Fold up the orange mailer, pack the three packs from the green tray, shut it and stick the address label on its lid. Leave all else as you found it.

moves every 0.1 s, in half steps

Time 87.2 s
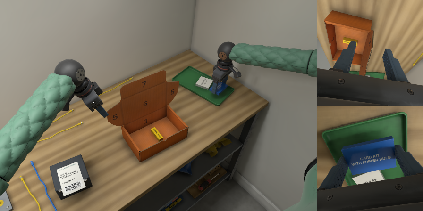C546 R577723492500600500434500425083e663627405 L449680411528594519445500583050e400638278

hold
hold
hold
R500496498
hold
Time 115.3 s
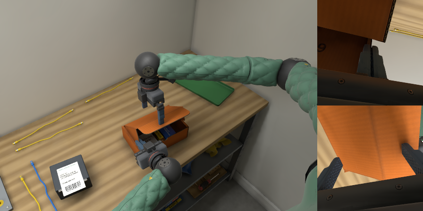C546 R496689414507599488554486417110e617642420 L481710399448535578417501445002e433691255

R505548491
R496548503
R490544515502500500494
R487538521500500500500
R488532519498500498475 L500494498500500500500
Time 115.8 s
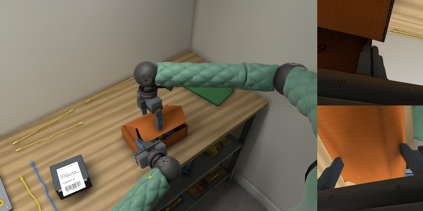C546 R494700416509599486554483418095e616646418 L480710399448536577417501444002e433691256

R490524513495500495500
R493514507493502495500
R496510503496502498500
R496510501
R498510502500502500500
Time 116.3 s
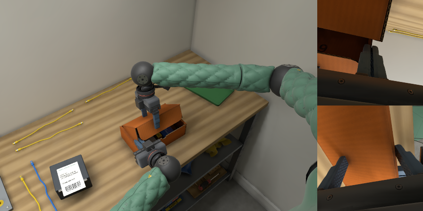C546 R493702418512598482554478419087e613647418 L480710399447536577417500444002e433691256

hold
hold
hold
hold
hold
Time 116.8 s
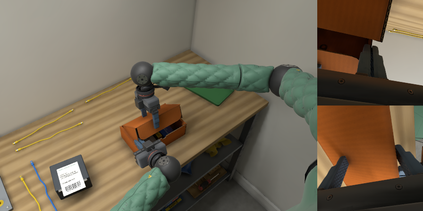C546 R493703418512598482554478419086e612648418 L480710399447536577417500444002e433691256

R505508493509494507490 L505494493502502498516
R509510491517490512500 L507492489
R509508491515492510500 L522482467
R507504493 L533474450
R503508494505500505500 L527478459e498504488
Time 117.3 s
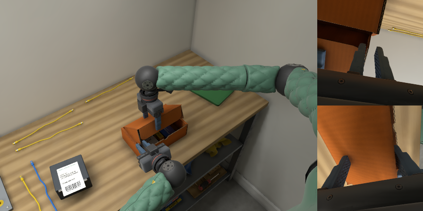C546 R494704417506599492559490420077e617646417 L485707392448536578417501444018e434693253

R501514494511502507500 L510490481e496498500
R503522494517502512500
R505528493522500517500
R507530493524500517500
R505526493522502515500
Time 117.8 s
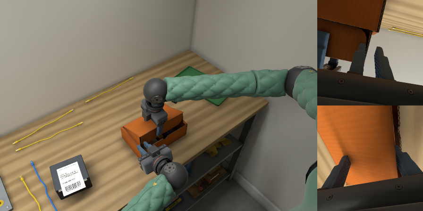C546 R495709416492599510559513420077e624647415 L485707392448536578417501444018e433692252

R503516494513502510500
hold
hold
hold
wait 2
L502494496
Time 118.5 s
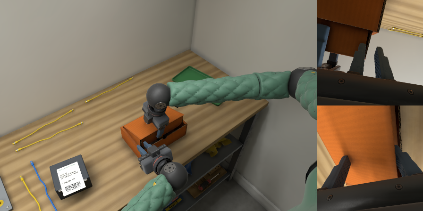C546 R495711416489598515558518421077e627647414 L485707392448536578417501444018e433692252

hold
hold
hold
R512500481487500490533 L477484473493508511512
R522500469478500483500 L456470450485514522500e431460471
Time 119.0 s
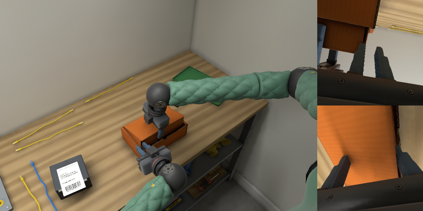C546 R496711414493599510559512420081e626647414 L482705388449536578415495447018e431692251

R520504470474500481500 L441464436482516528500e414446463
R510510483478500483500 L445466439482516528500e420446466
R505518495483500488500 L448474445482516528500e430448467
R502522496487500490500 L454484450482514528500e435448470
L460492453482514530500
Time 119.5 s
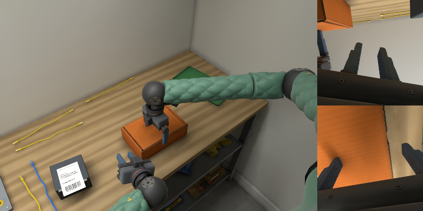C546 R498714411504600495560494420110e623649415 L469699374451536580414465463030e411678240

R502500500496500498460 L463498455482516530500
R503472506498500500460 L465502457482516528500
R506446515500500500460 L465502457482516528500e453448474
R510440532502500500460 L465502457482516528500e454446478
R516450546504500502460 L465502457482516528500e459448477
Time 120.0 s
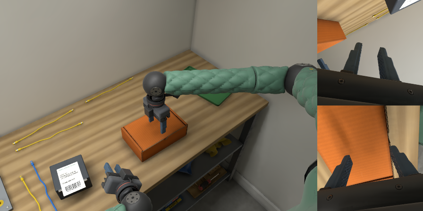C546 R500705416503600495560494420062e624645416 L460700364454536581422439482030e398665232

R524464564504502502460 L467504458482516528500e463452475
R527472574506502503460 L465504457482514530500e465450475
R528478578506500503470 L467506458482514528500
R525480576505500505500 L465504457480516528500
R516486546 L465504459482516528500
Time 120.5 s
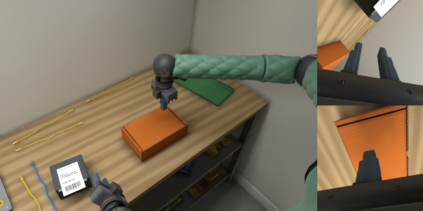C546 R506700434500600499560499420000e631637418 L452701354455537581438422502030e389653224

L465504457482516528500e469448474
L467504458482516528500e470448478
L463502457482516530500e473448476
L465504457482514528500e477452477
L467504458482514528500
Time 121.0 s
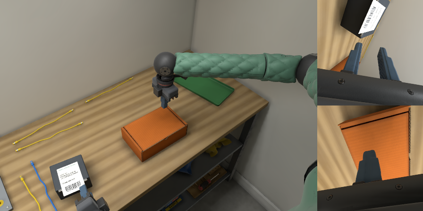C546 R507699436500600500560500420000e632636418 L441703343457539581464410524030e382640216

L467504458482516528500
L469504460483516526500
L477502473488510517500
hold
hold
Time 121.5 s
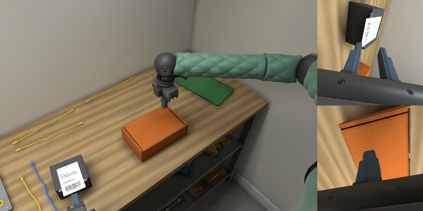C546 R507699436500600500559500420000e632636418 L436704337458541581481409536030e378632209

hold
hold
hold
L493516511513500508496e508520515
L485534524525500513500e518544520
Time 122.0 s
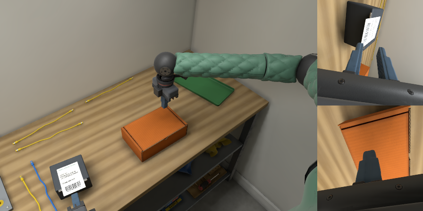C546 R507699436500600500560500420000e632636418 L435706339457535583484406531026e379633210

L482546532530500516500e525560525
L482538532528500516500e523554525
L482526534521500511500e519538529
L480512534511500505500e510518530
L480504534506500503500e504506531
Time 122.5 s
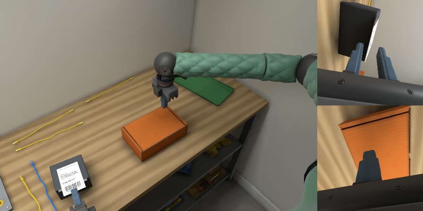C546 R507699436500600500560500420000e632636418 L431714347454516588492401514026e384644215

L482504530504500502500e502506529
L489500521e503504523
hold
hold
L501498494500500500493
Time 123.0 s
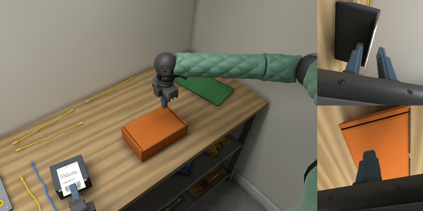C546 R507699436500600500560500420000e632636418 L428715352454514588494401513026e384645219

hold
hold
L500498498502500500493
hold
L500498498500500500496
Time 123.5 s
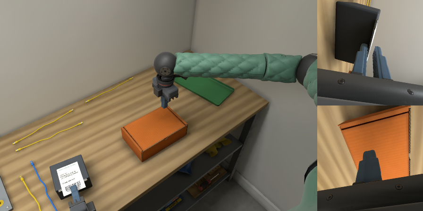C546 R507699436500600499560500420000e632636418 L428715352454514588494401512006e384645218

hold
L500496498500500500497
hold
hold
L501498494
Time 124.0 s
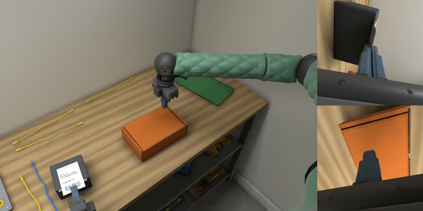C546 R507699436500600500560500420000e632636418 L428714352454513588494401512000e384645218

L510480483
L522460470
L533446464496500498500e490478487
L534442470494500497500e488474497
L533440476494500497500e490476501
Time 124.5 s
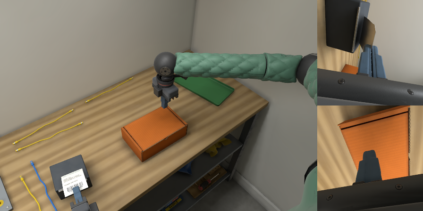C546 R507699436500600500560500420000e632636418 L435703346454517587492401515000e382641215

L533446480494500497500e492482501
L519466490
hold
L500496498
hold
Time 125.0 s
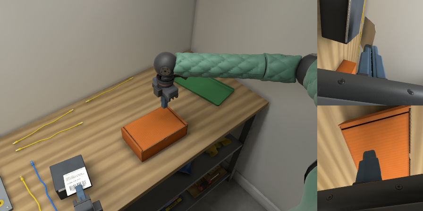C546 R507699436500600499560500420000e632636418 L438698344455519587491402517000e381639214

L506496501
L527496530500498500500
L549496561500494498500e521534591
L561498578498492498500e530540613
L564498583498492500500e536540613
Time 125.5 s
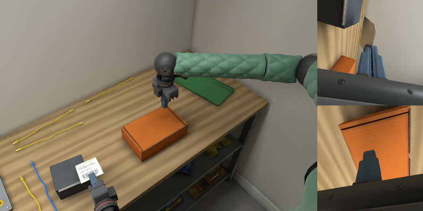C546 R507699436500600499559500420000e632636418 L448698357451520585490402517000e385644229

L564496581498494500500e541538608
L561496576498494498500e544534602
L561494576498492498500e550532603
L563494576498492498500e554532600
L565494579498494500500e558530598
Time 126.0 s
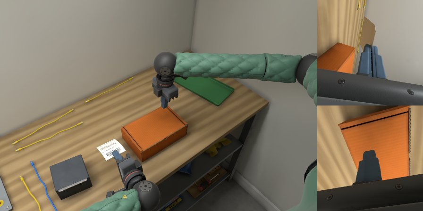C546 R507699436500600500560500420000e632636418 L464697378446522581487402518000e397654255

L563496576498494500500e561526592
L562496580498494498500e567524593
L563498576498494498500e568522587
L565498575498494500500e572522586
L570500571500496500500e575520580
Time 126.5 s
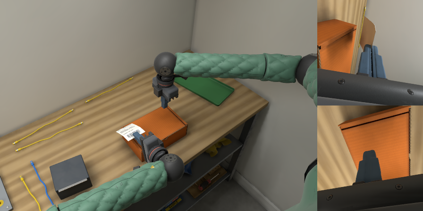C546 R507699436500600499560500420000e632636418 L479697398442524578486403519000e414660278

L574504566e577518576
R497498494 L579508564e582516573
R479502473502498500500 L581510563e584516569
R458506452 L578514556e583516561
R447510441504498502500 L551532527502500502500e560520534
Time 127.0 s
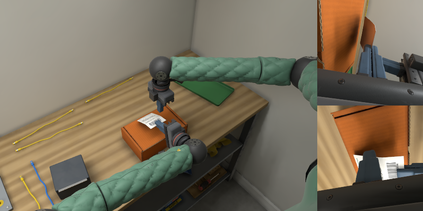C546 R501701430500600500560500420000e628639418 L501701416441523578486403519000e434664295

R449514441 L522546499506500503500e537524509
R467540458 L508548485e523524497
R489566478 L506534487
R505568493 L505518493
R507546495 L502504496500500502514
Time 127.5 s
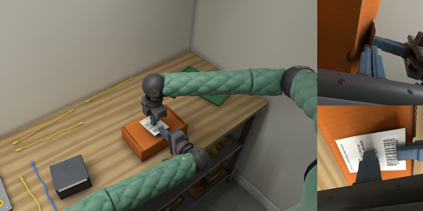C546 R496713423499600501560502420000e622647416 L503711414441521578487402517001e439669295

R504524497 L500492498
L500482498
R502510496
L501492490502500500500
L516492468
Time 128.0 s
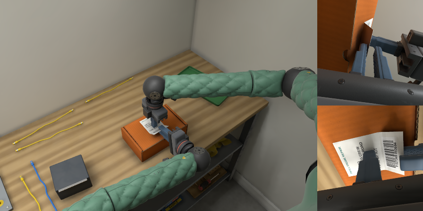C546 R496715423499600502560502420000e623648415 L503709413441521578487402516014e439669295

L530486441500500500540e499510490
L530480425500500500540e490508483
L516474421500500500525e481504477
L505478414e472506468
R500502498 L492470418e466500467
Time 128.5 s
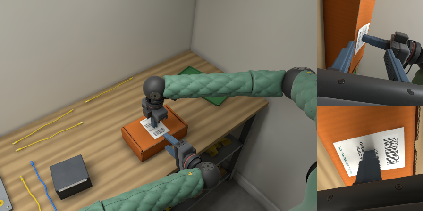C546 R496715423499600502560502420000e622648415 L508704394442521578487402517060e434671289

R502490496 L486468418e462498465
R503480492500500500540 L486470420e464498465
R503478494500500500540 L491480446e478498479
R502484496498500498540
R502492498498500498540 L500494496
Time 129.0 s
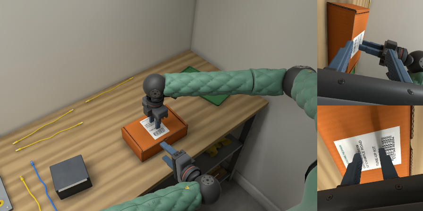C546 R497712422500600501560501420042e623647416 L505699381441521578487402517060e427670282

R500496498498500498540
R500496498500500500528
R499496496
hold
hold
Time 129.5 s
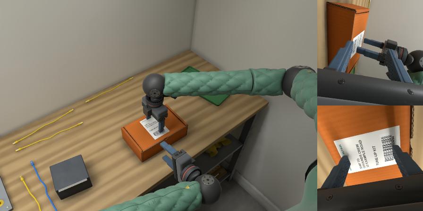C546 R497712422500600500560500420078e623647416 L505699382441521578487402517060e427670282

hold
R504512499
R506524497498502498500
R504520497
hold
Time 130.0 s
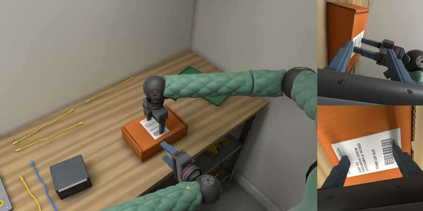C546 R497715422500600500560500420078e623648415 L506699381441521578487402517060e427670282

hold
R502508496498500500500
R502508496504500502500
R502506496507500505500
hold
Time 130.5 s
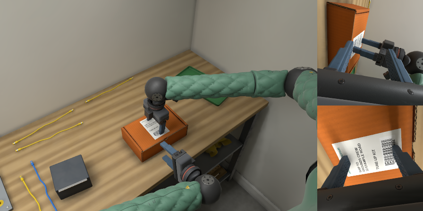C546 R497715422497600504560505420078e624648415 L505699382441521578487402517060e427670282

R502506496502500500500
hold
hold
hold
R512466500502500502522
R524428501
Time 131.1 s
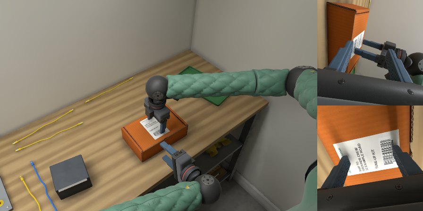C546 R499711423497600504560505420080e625647415 L505699382441521578487402517060e427670282

R542404505
R554408505
R564410508e555434509
R564418508
R542448505
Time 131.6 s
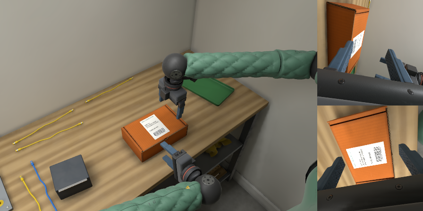C546 R513689425496600505560506420100e640630417 L506699381441521578487402517060e427670282

R516480500
hold
hold
hold
hold
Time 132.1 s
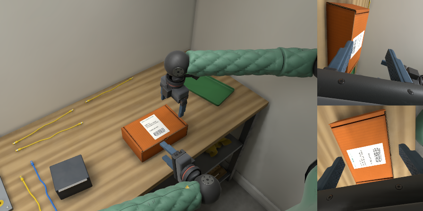C546 R514689425497600504560506420100e642628417 L505699382441521578487402517060e427670282

hold
hold
R500498496
hold
hold
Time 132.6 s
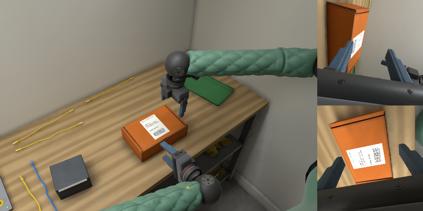C546 R514689425496600504560506420100e642628417 L505699382441521578487402517060e427670282

hold
hold
hold
hold
hold
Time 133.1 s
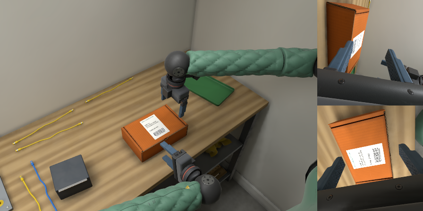C546 R514689425496600504560506420100e642628417 L505699382441521578487402517060e427670282

hold
hold
hold
hold
hold
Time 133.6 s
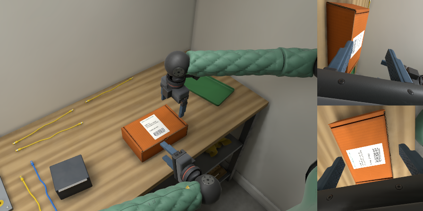C546 R514689425496600504560506420100e642628417 L505699382441521578487402517060e427670282

done
